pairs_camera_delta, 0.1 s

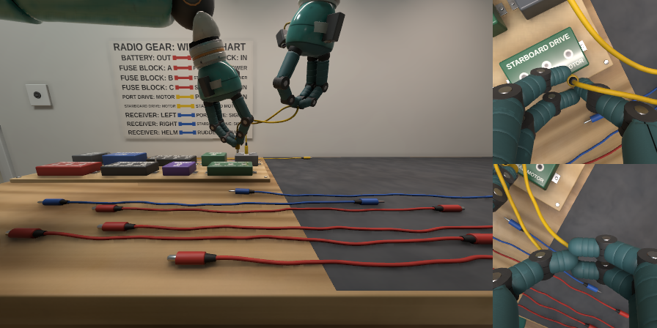R 95 -109 317, -9 88 46, 84 -19 51, 0, tips 0 -6 129, 12 3 130, -12 4 131. L -23 -57 366, 27 83 50, 86 3 -52, 0, tips 0 8 145, 12 -12 147, -12 -2 144. Base. Head 0 13. Camera 125, 0 -98 -22

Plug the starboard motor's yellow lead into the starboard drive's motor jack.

R: position x=-4 y=+11 z=+11 rotation rx=-0.5 ry=-1.4 rz=-1.4 grip=+1 thumb thumb_x=+0 thumb_y=+5 thumb_z=-3 index index_x=+0 index_y=-3 index_z=-2 middle middle_x=+0 middle_y=-3 middle_z=-2 | L: position x=-3 y=+12 z=+11 rotation rx=+0.6 ry=-1.7 rz=+0.5 thumb thumb_x=+0 thumb_y=-8 thumb_z=-4 index index_x=+0 index_y=+12 index_z=-5 middle middle_x=+0 middle_y=+2 middle_z=-1
